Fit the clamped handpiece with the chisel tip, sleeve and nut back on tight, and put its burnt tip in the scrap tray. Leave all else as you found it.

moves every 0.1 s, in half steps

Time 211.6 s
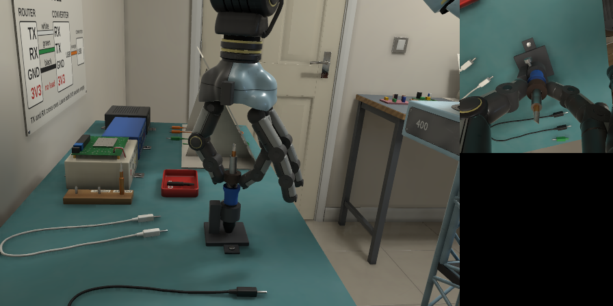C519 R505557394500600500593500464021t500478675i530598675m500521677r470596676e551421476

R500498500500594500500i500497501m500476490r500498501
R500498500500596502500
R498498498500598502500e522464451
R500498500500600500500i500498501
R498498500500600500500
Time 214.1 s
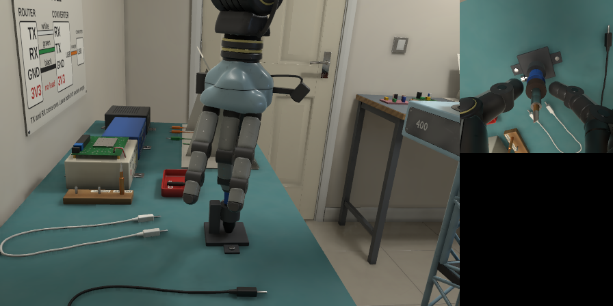C519 R505557394500600500477500403034t500470676i530616665m500527678r470616664e565402443

R500500500500400500500i500508493m500501500r500508493
R500500502500400500500i500505495
R500502500500400500500i500503497
R498502500500400500500
R498500500500400500500
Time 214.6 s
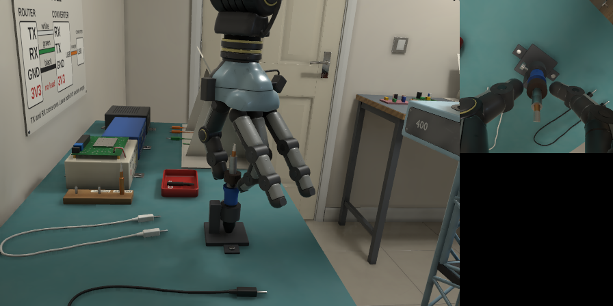C519 R505557394500600500572500431035t500470676i530624657m500528678r470624657e560407456

R500500500500402500500
R500500500502402500500i500501500
R500500500500404500500
R500500500500406500500e476540555
R502500500500406500500
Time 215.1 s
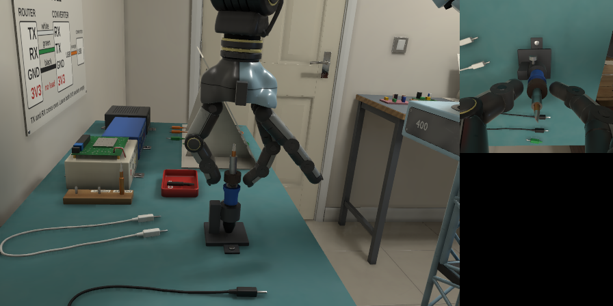C519 R505557394500600500599500514035t500470676i530625657m500528678r470624657e555416470

R500502500500404500500
R500502500500404500500
R500500500500406500500
R500500500502408500500
R500500500502410500500
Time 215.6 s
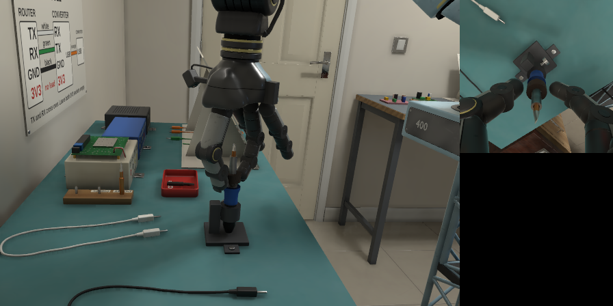C519 R505557394500600500552500585035t500470676i530625657m500528678r470624657e549427482

R500502500500410500500
R500500500500410500500
R502500500500410500500
R502500498500412500500
R502502500500412500500
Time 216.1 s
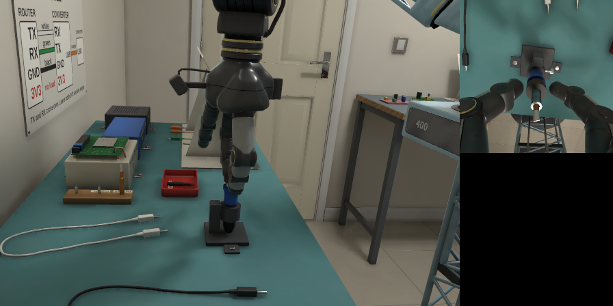C519 R505557394500600500472500596035t500470676i530625657m500528678r470624657e544438491

R500500500500412500500e483548529
R500500500500412500500
R500500500502414500500
R500500500502414500500
R500502500500414498500
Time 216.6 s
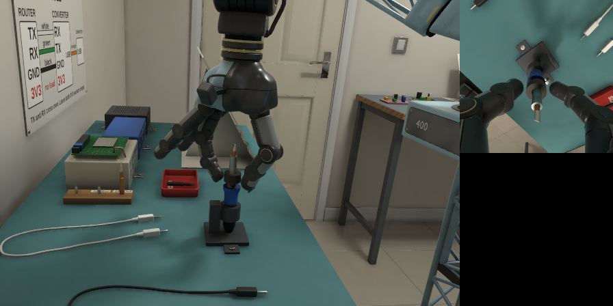C519 R505557394500600500411500545035t500470676i530625657m500528678r470624657e540450497

R500500502500416498500
R500500502500416500500e487542516
R502500498500416500500
R500502500500416500500
R500500500502416500500
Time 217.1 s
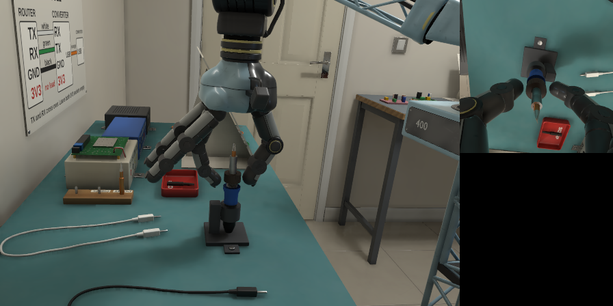C519 R505557394500600500405500469035t500470676i530625657m500528678r470624657e537461502

R500500500502416500500
R500500500500416500500e492538512
R500500500500416500500
R500500500500422500500t500502500m500498500
R500500500502438500500t500505500m500496500
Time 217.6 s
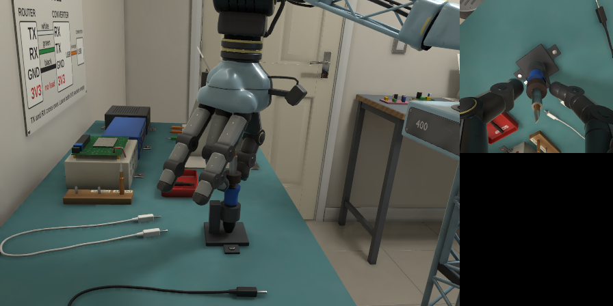C519 R505557394500600500452500412033t500471676i530625657m500527678r470624657e535469504

R500500500500462500500m500496500
R500500500500488500500t500505500m500496500
R500500500500514500500t500504500m500496500
R500500500500540500500t500501500m500499500e500492494
R500500500500560500500t500508497i500497503m500487496r500496503
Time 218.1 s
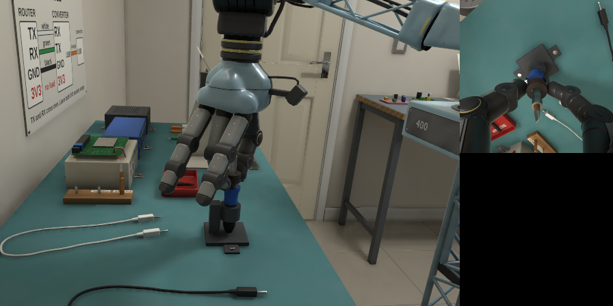C519 R505557394500600500445500416024t500476676i530625657m500523678r470624657e535470504

R500500500500574500500t500516494i500493506m500476490r500493506
R502500498500582500500t500520492i500493506m500470487r500492506
R502500498500584500500i500492506m500472487r500492506
R502498498500584500500i500492506r500492506e508470492
R500498498500584500500i500492506m500473488r500492505
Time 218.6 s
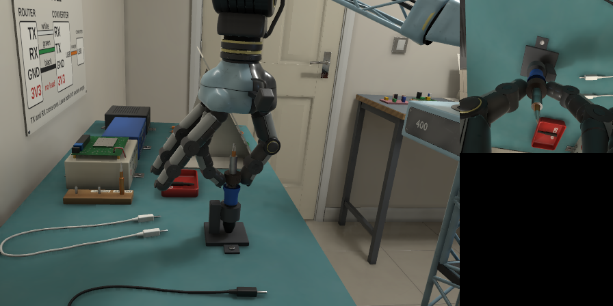C519 R505557394500600500403500477020t500477675i530614666m500521677r470613666e537461502

R500498498498584500500i500492505r500492505
R500498498498586502500t500518493i500492505m500474489r500492505
R500498498500588502500i500493504r500492505
R498498498500588500500i500492504r500492505
R498498498498588500500r500492504e511466484
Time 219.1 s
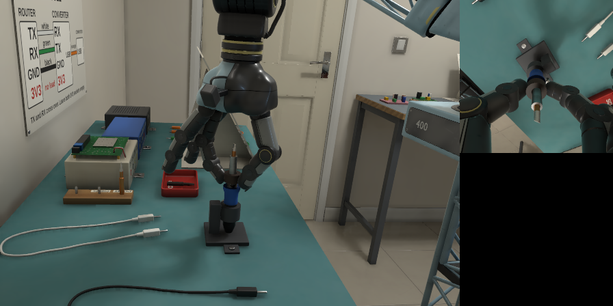C519 R505557394500600500412500548021t500477675i530603673m500521677r470601673e540451498

R498498498498586500500i500494503
R498498498500586500500i500494503m500475489r500496502
R498498498500588500500
R498498498500588502500
R498498500500588502500e515460476
